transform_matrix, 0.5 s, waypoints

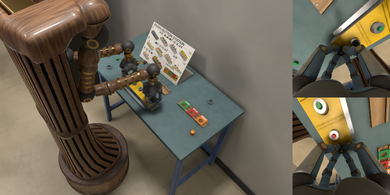R 388 -304 76, 0 1 -100, 31 -95 -1, 22, tips 0 -20 180, 21 -1 180, 0 22 180, -20 1 180. L 412 -49 79, 0 0 -100, 2 -100 0, 21, tips 0 20 180, 21 0 180, 0 -21 179, -20 0 180. Base. Camera -389 -1063 1458, 43 45 -78, 73 -68 1
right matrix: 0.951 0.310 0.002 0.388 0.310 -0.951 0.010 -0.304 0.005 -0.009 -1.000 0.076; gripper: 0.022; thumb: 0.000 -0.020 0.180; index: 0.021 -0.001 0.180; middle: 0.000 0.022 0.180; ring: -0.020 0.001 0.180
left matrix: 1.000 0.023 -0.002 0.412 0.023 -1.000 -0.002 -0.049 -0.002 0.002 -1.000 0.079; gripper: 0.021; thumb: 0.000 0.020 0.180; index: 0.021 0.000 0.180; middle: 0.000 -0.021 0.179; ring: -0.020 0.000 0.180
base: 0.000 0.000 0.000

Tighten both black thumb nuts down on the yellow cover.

right matrix: 0.960 -0.280 0.006 0.388 -0.280 -0.960 0.006 -0.304 0.004 -0.008 -1.000 0.074; gripper: 0.004; thumb: 0.000 -0.005 0.172; index: 0.001 0.001 0.169; middle: 0.000 0.001 0.169; ring: -0.002 -0.002 0.169
left matrix: 0.754 -0.657 -0.005 0.412 -0.657 -0.754 0.001 -0.049 -0.004 0.002 -1.000 0.079; gripper: 0.004; thumb: 0.000 0.008 0.172; index: 0.002 0.000 0.168; middle: 0.000 -0.004 0.169; ring: -0.001 0.000 0.169
base: -0.001 -0.001 0.000
